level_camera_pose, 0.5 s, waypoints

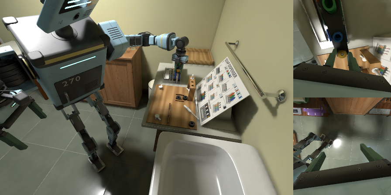R -374 361 275, 16 99 2, 8 1 -100, 110. L 240 527 959, 0 100 0, 80 0 -61, 35. Base. Camera 657, -1 64 77, 100 1 0
R407590319516599502508501400110 L560632490500600500580500439035 B500500500

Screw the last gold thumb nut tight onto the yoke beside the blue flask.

L560632490501600500591499542035
